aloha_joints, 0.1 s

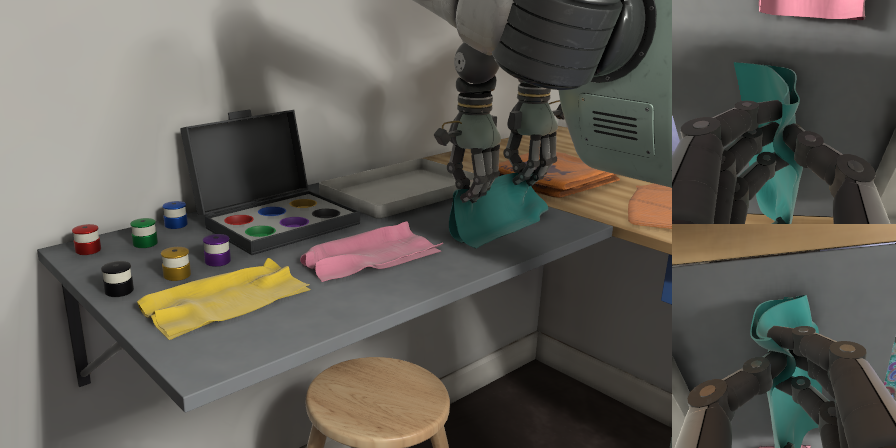R joints 112 41 -120 127 -68 4 -8, 418 -194 80, 0 0 -100, -100 1 0, 0, tips 0 -7 141, 23 -3 141, 0 10 147, -23 -5 144. L joints 109 3 -113 108 -64 11 13, 419 -36 81, 0 0 -100, 100 -1 0, 0, tips 0 8 144, 23 -9 142, 0 -9 148, -23 5 145. Torso joints 688. Base. Camera -402 887 479, 75 -56 -35, -60 -80 -1
[1.896, 0.061, -1.970, 1.882, -1.112, 0.194, 0.224, 0.00, 0.000, 0.008, 0.144, 0.023, -0.009, 0.142, 0.000, -0.009, 0.148, -0.023, 0.005, 0.145, 1.947, 0.722, -2.096, 2.214, -1.191, 0.066, -0.133, 0.00, 0.000, -0.007, 0.141, 0.023, -0.003, 0.141, 0.000, 0.010, 0.147, -0.023, -0.005, 0.144, 0.688, 0.000, 0.000, 0.000]

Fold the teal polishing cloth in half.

[1.864, 0.049, -2.007, 1.804, -1.094, 0.185, 0.160, 0.00, 0.000, -0.015, 0.131, 0.023, -0.009, 0.142, 0.000, 0.010, 0.141, -0.023, 0.013, 0.140, 1.909, 0.696, -2.117, 2.128, -1.163, 0.049, -0.191, 0.00, 0.000, 0.007, 0.134, 0.023, -0.004, 0.141, 0.000, -0.006, 0.141, -0.023, -0.011, 0.140, 0.689, 0.000, 0.000, 0.000]
